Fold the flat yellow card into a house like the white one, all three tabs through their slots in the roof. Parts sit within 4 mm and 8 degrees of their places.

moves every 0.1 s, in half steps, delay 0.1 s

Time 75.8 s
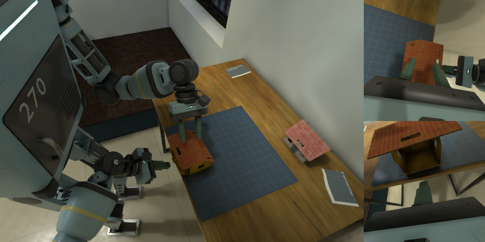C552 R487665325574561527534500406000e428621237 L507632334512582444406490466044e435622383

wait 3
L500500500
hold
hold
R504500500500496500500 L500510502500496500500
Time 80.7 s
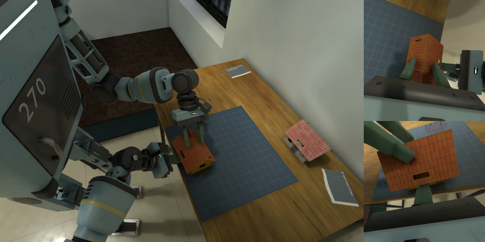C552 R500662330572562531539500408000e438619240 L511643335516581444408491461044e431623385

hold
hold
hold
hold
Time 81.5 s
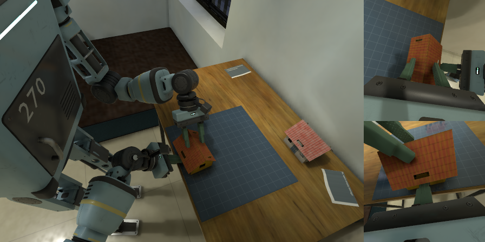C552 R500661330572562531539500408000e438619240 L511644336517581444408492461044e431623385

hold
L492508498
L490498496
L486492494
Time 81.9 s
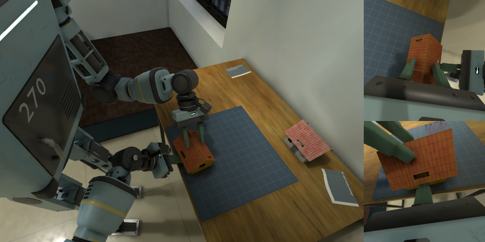C552 R500662329572562531539500408000e438619239 L511643335517582444409492460045e431623385

L486490492
R506498502 L486490492
R502500500 L488492494500500502500
R496500498
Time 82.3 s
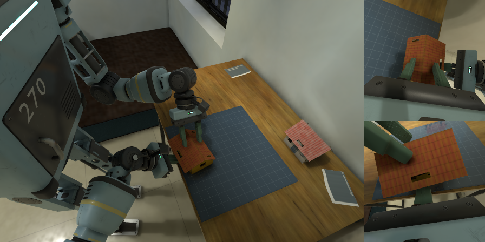C552 R500661330572562531539500408000e438619240 L508641335516582445409491460044e430623384

R486502492
R480504491
R478504491
R478506491
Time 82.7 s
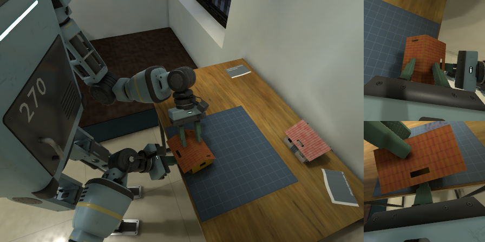C552 R496662328573561531540500408000e436619238 L508640334516582445409491460044e430623384

R478510491
R478514491
R480514491 L500500498
R480510491 L500494498
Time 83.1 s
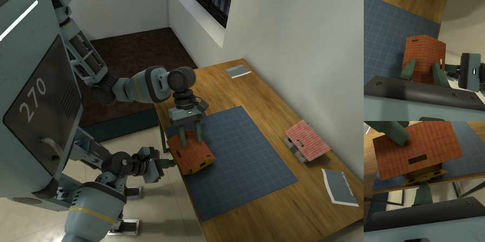C552 R492664326573561531539500408000e432619235 L508640334516582445409491460044e430623384

R480508493 L500482498
R488504494 L502468500
L504458502
L504462502
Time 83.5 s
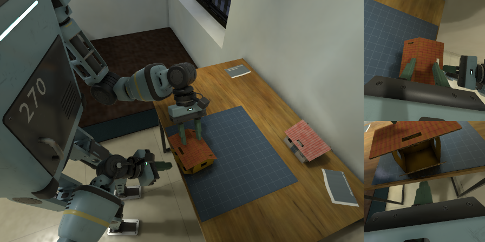C552 R489665325573561531539500408000e430619234 L508634334516582445409491460044e432623383

L502472500
L500486500
hold
hold
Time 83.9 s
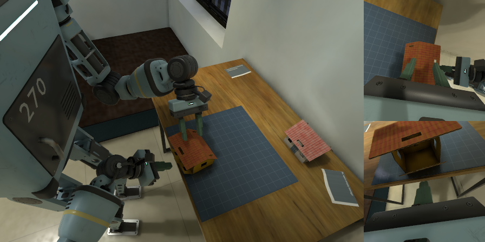C552 R489665325573561531539500408000e430619234 L508630334516582445409490460044e434622382

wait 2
L504514502500496500500
L506530504500492500500
L504544504500490500500e480508507
R504498502500498500500 L504548504500488500500e478508507
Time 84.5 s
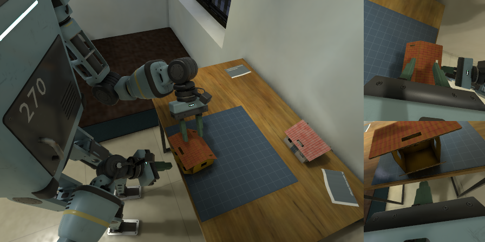C552 R489665325573561531539500408000e430619234 L509634335518582445410490457044e431623383

R530490511500490500500 L504536504
R555482518500484500500 L502520502
R553484518500488500500 L502510500
R533490515
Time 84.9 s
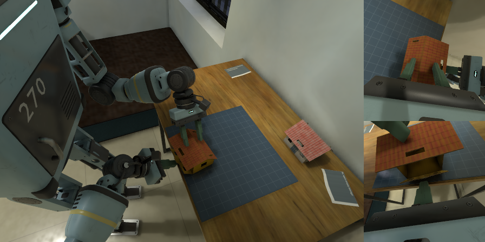C552 R497662327570561536546500411000e438617235 L510641335520582446412490453044e429624383

R518494511
R514496508
R512498508
R510500506
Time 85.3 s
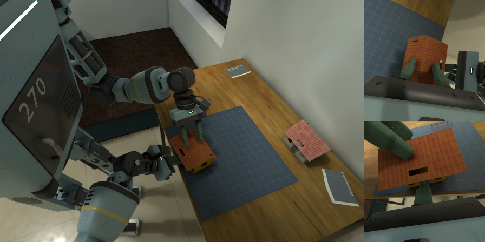C552 R500661329570561537547500412000e441617237 L510641335520582446412491453044e429624383

R506500502
hold
R504500502500500500500
R504500502
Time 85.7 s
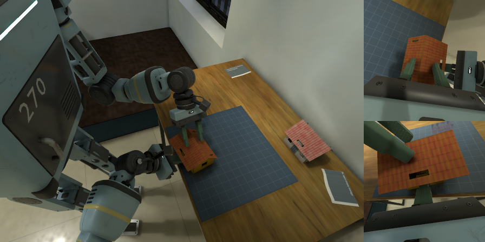C552 R501661330569562537547500412000e441617237 L510641335520582446412491453044e429624383

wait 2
R502500500 L498504498
R500500498 L498506498
R498500498 L502510500500500502500
L504512502
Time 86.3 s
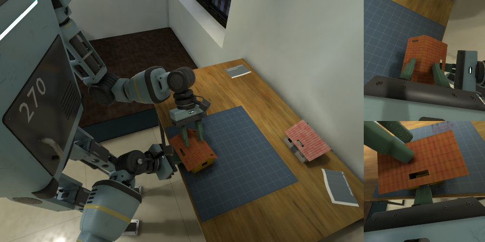C552 R501661330569562537547500412000e441617237 L511641336521582446412491453044e429624384

L504514502
L504514502
R500500500
L498508500
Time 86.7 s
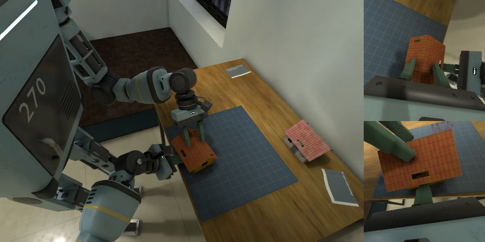C552 R501661330569562537547500412000e441617237 L512643336521582446412491453044e430623384

hold
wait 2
L500508500
L502510502
L504512504
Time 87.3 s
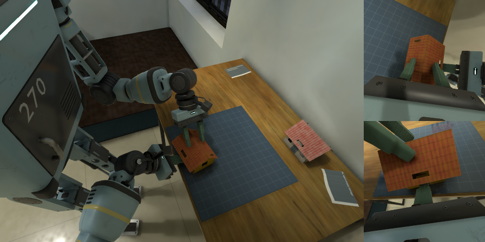C552 R501661330570562537547500412000e441617237 L512643336521582446412491453044e430623384

hold
L500510502
L500510500
L498510500
